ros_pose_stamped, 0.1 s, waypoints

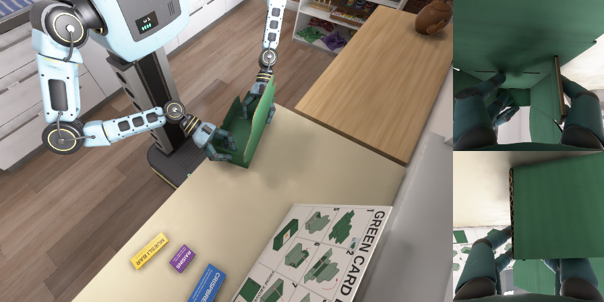R 459 -106 806, 85 17 -50, -16 99 6, 12, tips 20 -20 130, 19 9 125, -19 14 128, -19 -20 130. L 434 97 770, 32 -70 -64, 92 40 2, 71, tips 18 45 131, 19 -42 130, -19 -42 131, -19 43 131. Base. Camera 718 -396 1443, -36 39 -85, 78 62 -5
right_pose: {position: {x: 0.4590, y: -0.1063, z: 0.8056}, orientation: {x: -0.054, y: 0.863, z: 0.066, w: 0.497}}
right_gripper: {position: 0.0123}
right_thumb: {thumb_x: 0.0197, thumb_y: -0.0198, thumb_z: 0.1298}
right_index: {index_x: 0.0186, index_y: 0.0087, index_z: 0.1249}
right_middle: {middle_x: -0.0186, middle_y: 0.0139, middle_z: 0.1283}
right_ring: {ring_x: -0.0186, ring_y: -0.0200, ring_z: 0.1300}
left_pose: {position: {x: 0.4339, y: 0.0972, z: 0.7699}, orientation: {x: 0.502, y: 0.753, z: -0.225, w: 0.361}}
left_gripper: {position: 0.0711}
left_thumb: {thumb_x: 0.0184, thumb_y: 0.0449, thumb_z: 0.1310}
left_index: {index_x: 0.0186, index_y: -0.0424, index_z: 0.1299}
left_middle: {middle_x: -0.0186, middle_y: -0.0419, middle_z: 0.1312}
left_ring: {ring_x: -0.0186, ring_y: 0.0434, ring_z: 0.1312}
base: {forward: 0.0000, left: 0.0000, turn_left: 0.000}

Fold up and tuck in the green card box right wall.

right_pose: {position: {x: 0.4611, y: -0.1090, z: 0.7936}, orientation: {x: -0.057, y: 0.864, z: 0.062, w: 0.496}}
right_gripper: {position: 0.0008}
right_thumb: {thumb_x: 0.0190, thumb_y: -0.0189, thumb_z: 0.1298}
right_index: {index_x: 0.0186, index_y: -0.0038, index_z: 0.1187}
right_middle: {middle_x: -0.0186, middle_y: 0.0127, middle_z: 0.1281}
right_ring: {ring_x: -0.0186, ring_y: -0.0206, ring_z: 0.1297}
left_pose: {position: {x: 0.4333, y: 0.0991, z: 0.7573}, orientation: {x: 0.515, y: 0.747, z: -0.206, w: 0.367}}
left_gripper: {position: 0.0701}
left_thumb: {thumb_x: 0.0184, thumb_y: 0.0437, thumb_z: 0.1310}
left_index: {index_x: 0.0186, index_y: -0.0426, index_z: 0.1315}
left_middle: {middle_x: -0.0186, middle_y: -0.0412, middle_z: 0.1312}
left_ring: {ring_x: -0.0186, ring_y: 0.0408, ring_z: 0.1314}
